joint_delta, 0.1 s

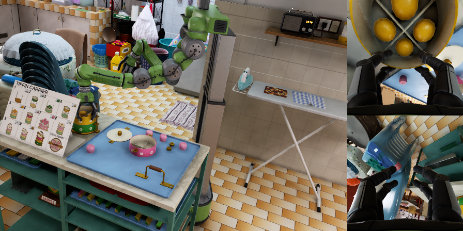R joints 9 13 -15 138 132 131 4, 517 -266 992, 51 -9 -85, -39 86 -33, 35, tips 18 -26 147, 18 25 146, -18 25 146, -18 -26 146. L joints 9 38 20 43 126 128 145, 633 326 922, -5 14 -99, -93 -37 0, 53, tips 19 34 147, 18 -35 147, -18 -29 146, -18 31 147. Torso joints 760. Base. Camera 255 1835 1761, -6 -89 -46, -99 1 11

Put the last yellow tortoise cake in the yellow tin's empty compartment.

R500500500500500500500501t500500500i500500500m500500500r500500500 L500495550496451572451498t500498500i500503499m500502500r500498500 B500500500
